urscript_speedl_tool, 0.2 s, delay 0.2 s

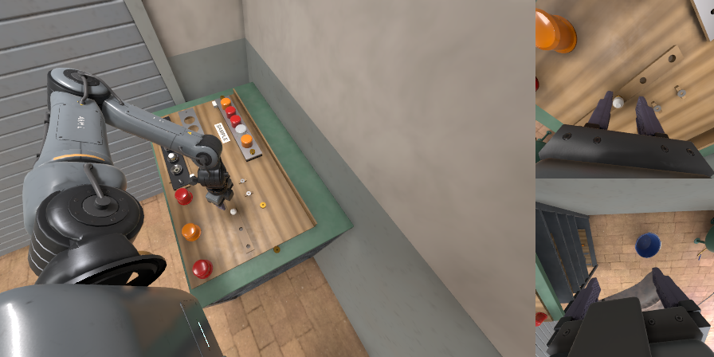R 358 565 -228, 0 100 0, 57 0 -82, 94. L -166 730 303, 0 100 0, 41 0 91, 42. Base. Head 55 61. Camera 831, 0 87 48, 100 0 0

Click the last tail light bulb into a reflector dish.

speedl(in_tool([0.000, 0.000, 0.000, 0.00, 0.00, 0.00]), a=5) # right
rq_move(0) # right
speedl(in_tool([-0.029, -0.010, 0.046, 0.00, 0.00, 0.00]), a=5) # left
rq_move(142) # left
set_base([0.000, 0.000, 0.00])
set_head([0.00, 0.00])
